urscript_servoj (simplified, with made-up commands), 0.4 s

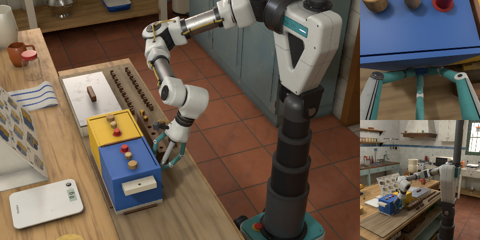R joints 68 32 -85 108 -134 93 28, 512 -77 75, 37 -16 -92, -66 -74 -14, 12, tips 0 -15 199, 17 11 201, -1 1 196. Torso joints 424. Base. Camera 1084 1137 1212, -39 -72 -57, -87 48 -2
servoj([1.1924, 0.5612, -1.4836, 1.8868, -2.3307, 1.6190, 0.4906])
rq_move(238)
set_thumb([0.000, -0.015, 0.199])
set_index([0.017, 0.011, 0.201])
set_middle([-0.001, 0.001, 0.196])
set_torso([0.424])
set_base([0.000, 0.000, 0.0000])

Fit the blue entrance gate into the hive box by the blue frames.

servoj([1.1916, 0.5618, -1.4842, 1.8882, -2.3322, 1.6183, 0.4914])
rq_move(223)
set_thumb([0.000, -0.021, 0.199])
set_index([0.022, 0.012, 0.199])
set_middle([-0.009, 0.005, 0.199])
